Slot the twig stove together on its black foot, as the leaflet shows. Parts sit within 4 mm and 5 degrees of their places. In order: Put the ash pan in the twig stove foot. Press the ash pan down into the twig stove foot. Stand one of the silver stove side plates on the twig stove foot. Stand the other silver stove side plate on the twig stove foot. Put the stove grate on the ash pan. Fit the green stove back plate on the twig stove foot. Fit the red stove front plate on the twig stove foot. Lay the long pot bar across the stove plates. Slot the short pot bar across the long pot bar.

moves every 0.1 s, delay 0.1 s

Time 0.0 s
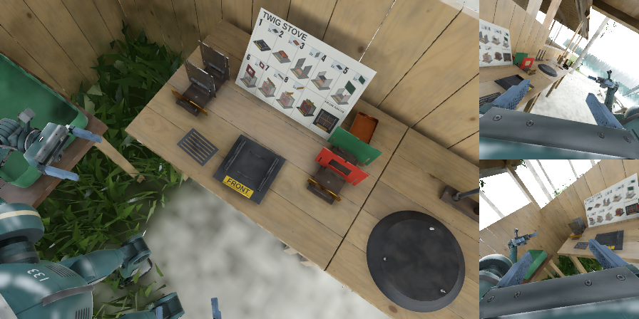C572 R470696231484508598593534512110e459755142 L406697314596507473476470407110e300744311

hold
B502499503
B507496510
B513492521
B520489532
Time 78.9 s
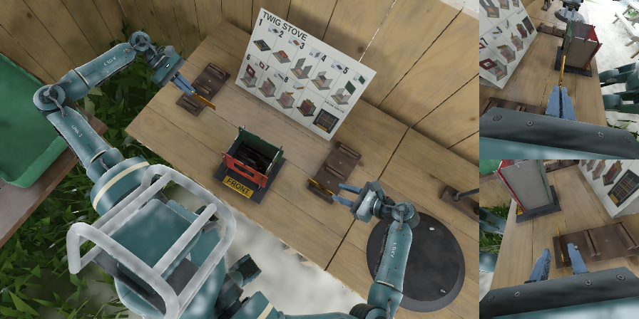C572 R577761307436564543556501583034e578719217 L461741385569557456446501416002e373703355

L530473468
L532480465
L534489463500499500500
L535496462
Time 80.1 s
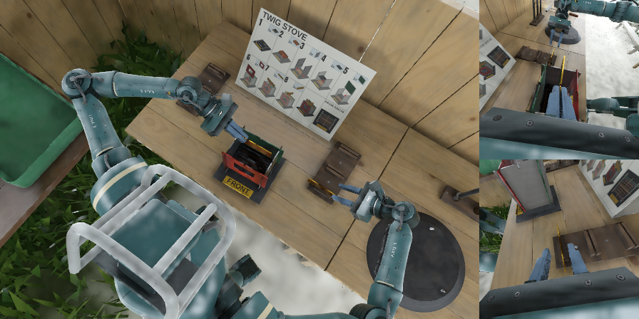C572 R577761307436564543556501583034e578719216 L505731339571556458449500414002e391702368

L506502494
hold
hold
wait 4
L500506501499499499500
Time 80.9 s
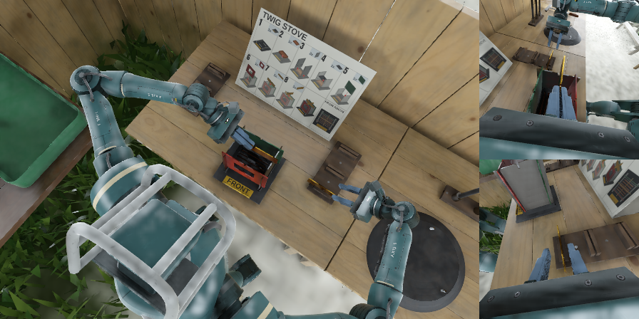C572 R577761307436564543556501583034e578719217 L508732335571556458449500414002e395702370

L501511501
L501511500
L500510500
L500509501
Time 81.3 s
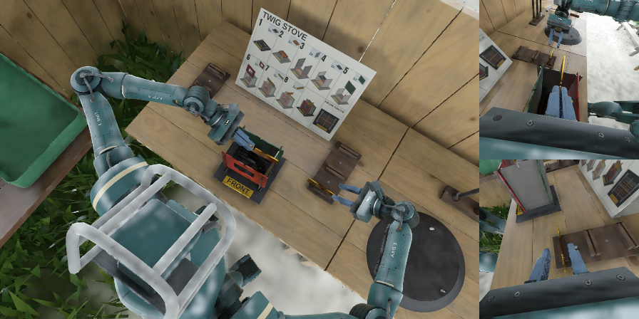C572 R577761307436564543556501583034e578719217 L508735336572555458450500414002e395703370

L500509501
L500508500
L500506500
L500503500
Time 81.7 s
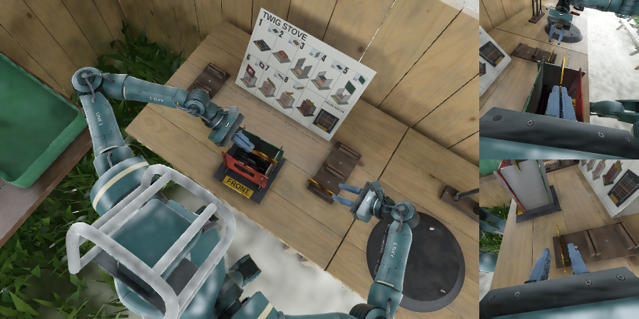C572 R577761307436564543556501583034e578719217 L508739336572555458449500414002e395704370

hold
hold
hold
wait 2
R498509502 L500501500500500500532
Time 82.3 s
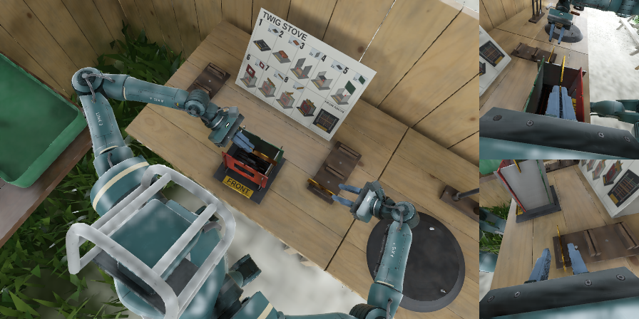C572 R577761307436564543556501583034e578719217 L508740336572555458449500414002e395705370

R496518504500500499500
R494522505 L500500500
R494522505501501499500 L500498500
R495519504 L498490501
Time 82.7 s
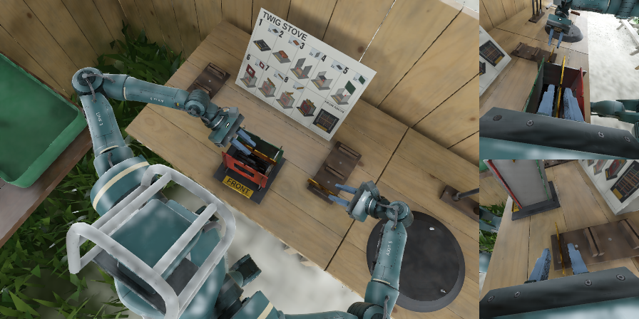C572 R575767309436564543556500583034e578722218 L508740336572555458449500414024e395705370

R496514502500500500466 L496482503500499499540
R498507501 L492475511500496499540
L488473521500493500537
L485476532500489501500
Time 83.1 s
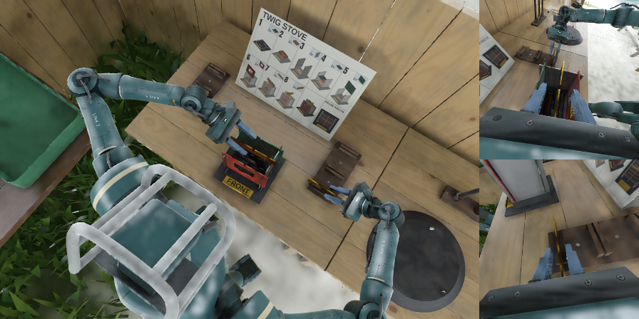C572 R573774310437564544557499582021e577725218 L506733338573555460452500412052e392703369

L483482540499486501500
L482486542500485500500
L483489540500486500500
L485491533500488501500
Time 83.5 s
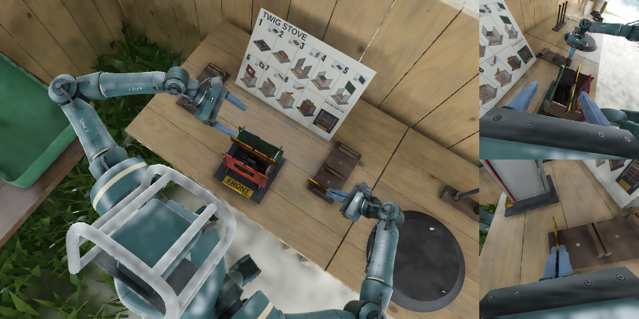C572 R573774310437564544557499582003e577725218 L499724354579555475470500405080e381702362

L488493527500490501500
L492494519500493500500
L495496512500496500500
L497499506500498500500
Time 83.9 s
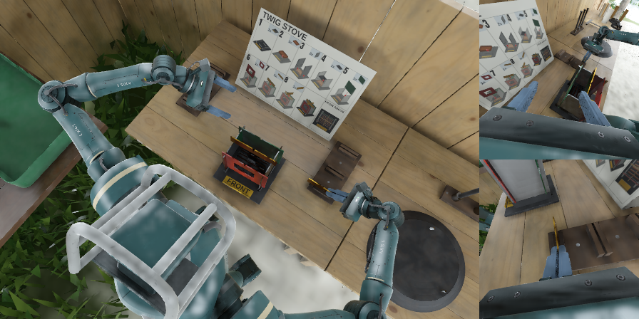C572 R573774310437564544557499582002e577725218 L493721366582556487485499401080e376702358

L499500502
hold
hold
R500489500
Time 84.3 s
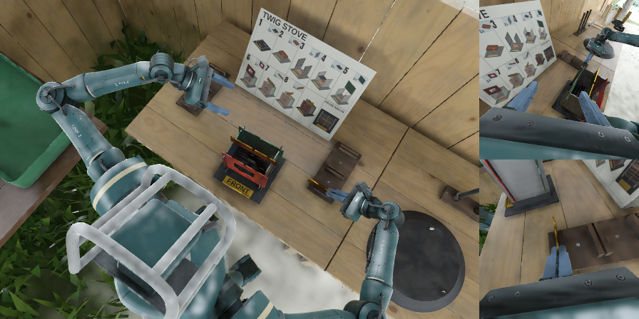C572 R573774310437564544557499582002e577725218 L492720368582556488486499401080e376702358

R499476501500501500500
R494465503500505500500
R488459505500510500500
R482459508500514501500
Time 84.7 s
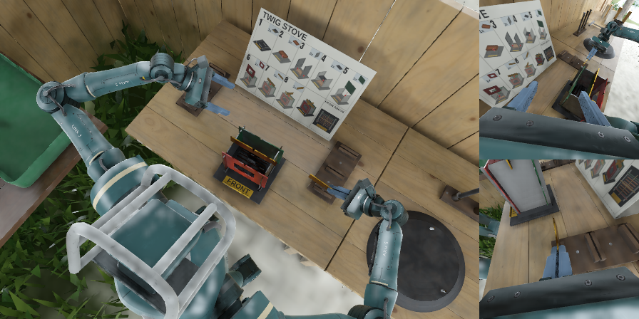C572 R571762311440565547561500579002e578721216 L492720368582556488486499401080e376702358

R478463510500517501500
R477467510500518500500
R477468510500518500500e502478488
R477468510501518501500
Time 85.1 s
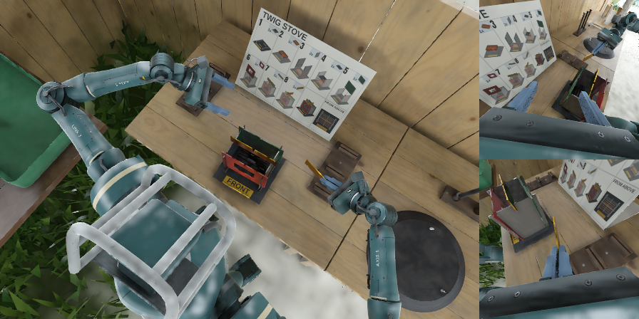C572 R562746315454565561579499561002e579714207 L492720368582556488486499401080e376702358

R477468509501518501500
R476471509500518501500
R476474509500518501500
R474477510500518501500
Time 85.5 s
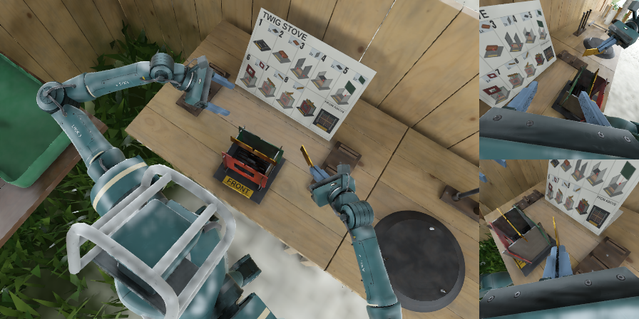C572 R551733319473564571593499536002e580704205 L492720368582556488486499401080e376702358

R474480510500518501500
R473484509500518501500
R472487509500519501500
R472490510500519500500
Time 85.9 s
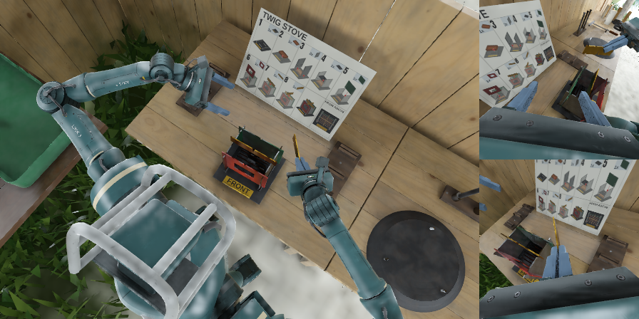C572 R539725322493565576600499510002e580694213 L492720368582556488486499401080e376702358

R471493510500519500500
R469496510501519501500
R468499510501519501500e481485556
R467502510501518501500e473483558
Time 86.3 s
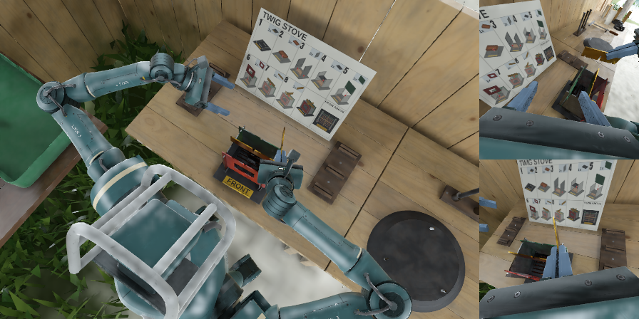C572 R526723327515564575598499481002e576688233 L492720368582556488486499401080e376702358

R467505509500518500500
R470507508500516500500
R473508507500514500500
R480506505500510501500
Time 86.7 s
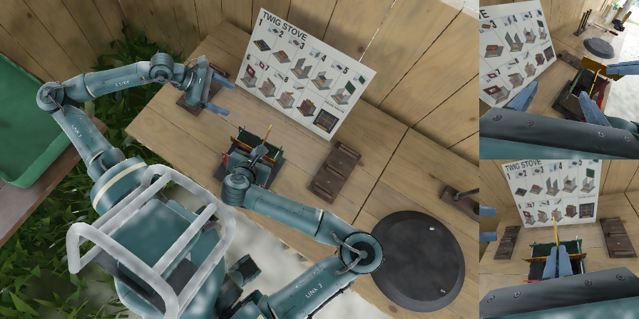C572 R513725331534564569590499457002e563682258 L492720368582556488486499401080e376702358

R487503503500506501500
R494501501500503500500
hold
R500500500
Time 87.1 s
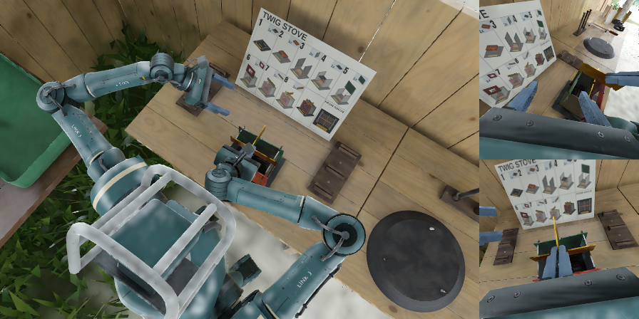C572 R508726332540564566586499449002e555682267 L492720368582556488486499401080e376702358

hold
hold
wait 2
R500506499
R500512499
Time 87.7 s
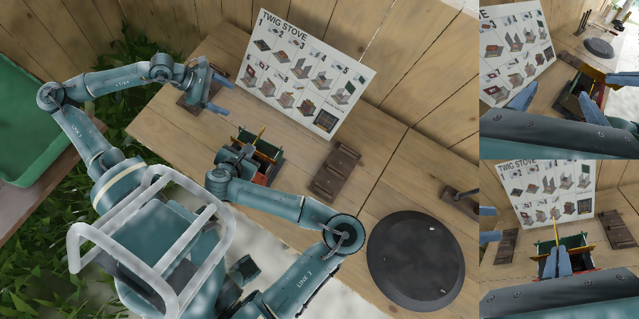C572 R508726332540564566586499449002e555682267 L492720368582556488486499401080e376702358

R500513499
R500511500
R500511500
R500512500
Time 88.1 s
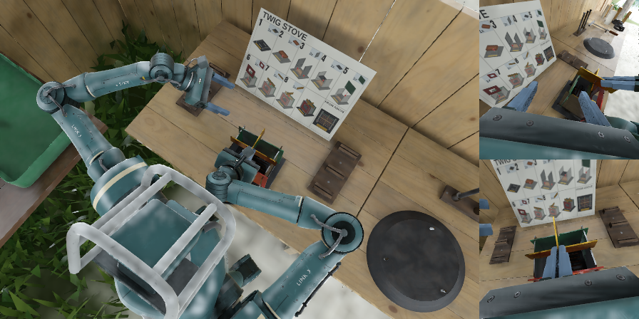C572 R508732331540564566586499449002e555685268 L492720368582556488486499401080e376702358

R499513500
R499513499
R500512499
R500511500
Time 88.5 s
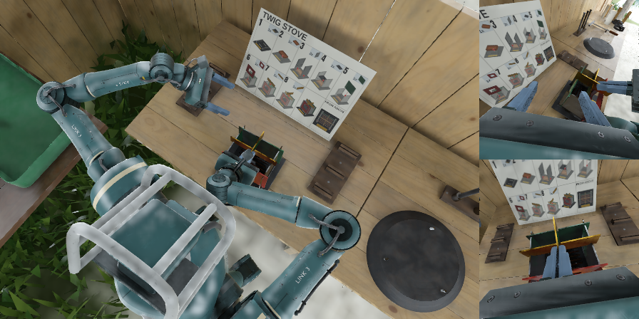C572 R508738331540564566586499449002e555688269 L492720368582556488486499401080e376702358

hold
hold
R501502500
hold
hold
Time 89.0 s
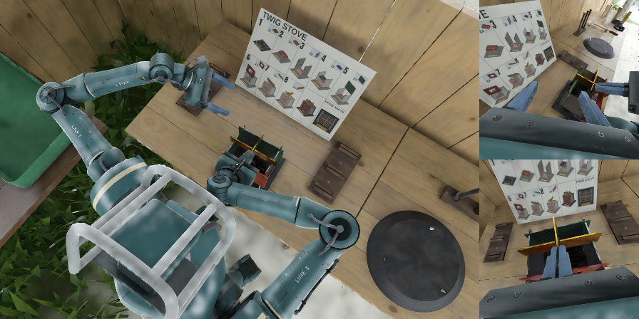C572 R508739331540564566586499449002e555689269 L492720368582556488486499401080e376702358

R500502500500501500532
R500501500
R500500500500500500500
R500497500
R499489498
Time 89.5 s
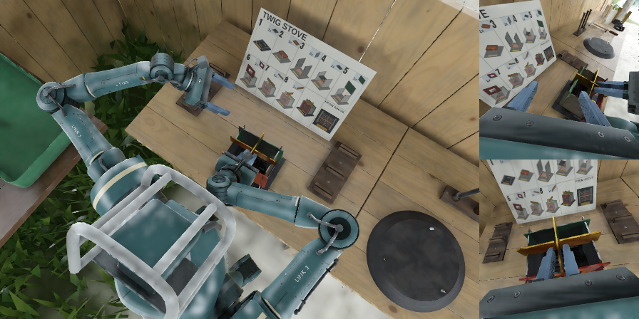C572 R508740331540564566586499448021e555690269 L492720368582556488486499401080e376702358

R499480496500499500540
R505474494500494500540
R513473491500490500537e522484470
R519477489500486500500
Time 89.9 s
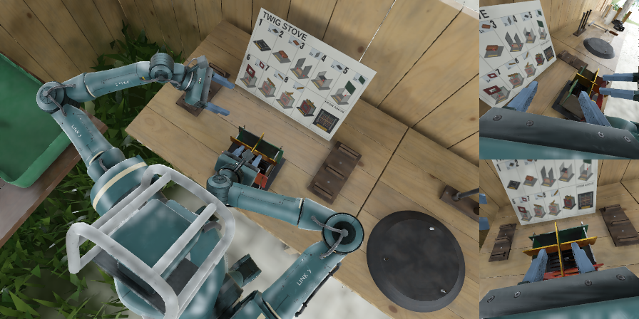C572 R508732330537564567588499452052e557686266 L492720368582556488486499401080e376702358

R521483489500483500500
R523488489500483500500
R523489490500483500500
R522490490499484500500
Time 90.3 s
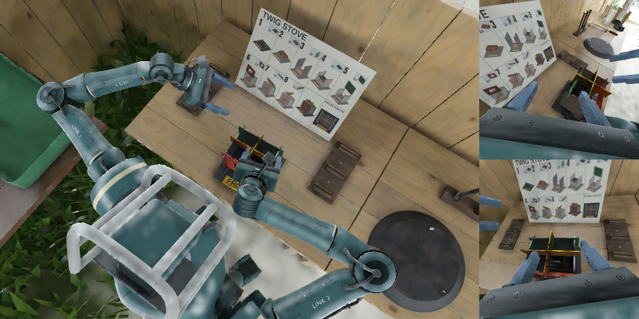C572 R516724326523564573596499471080e570684246 L492720368582556488486499401080e376702358

R519491491500486500500
R514494493500489500500e507502468
R509496496500493500500
R505497499500497500500
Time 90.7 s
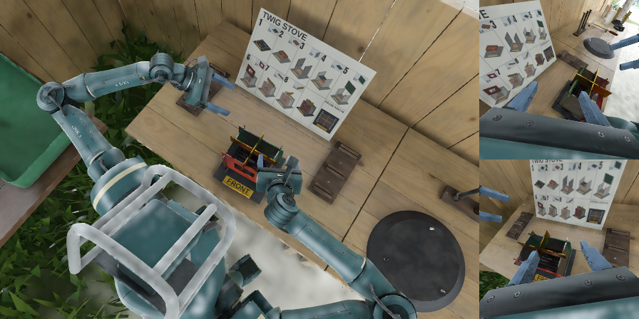C572 R525720321504564576600500495080e577687227 L492720368582556488486499401080e376702358

R502500500500499500500
hold
hold
hold
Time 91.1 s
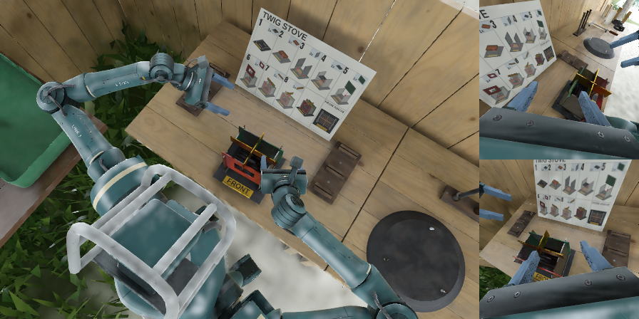C572 R527720321501564577600500498080e578687224 L492720368582556488486499401080e376702358

hold
hold
hold
hold
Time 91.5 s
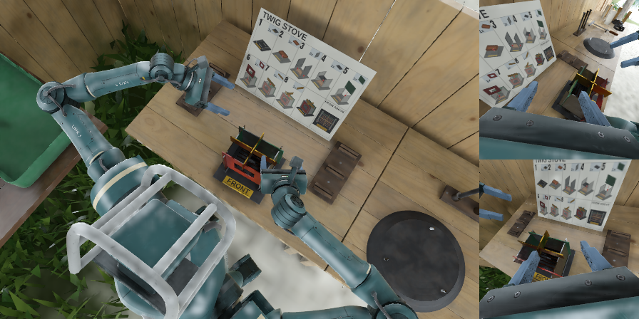C572 R527720321502564577600500498080e578687224 L492720368582556488486499401080e376702358

hold
hold
hold
hold
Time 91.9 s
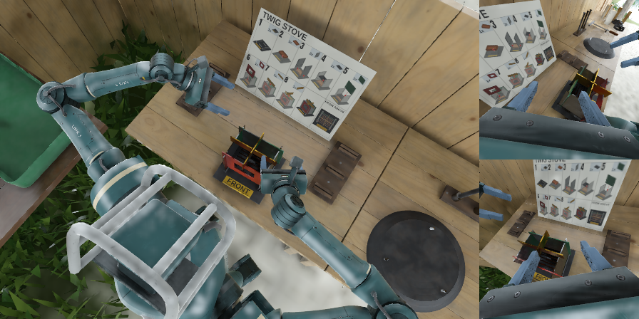C572 R527720321502564577600500498080e578687224 L492720368582556488486499401080e376702358

done
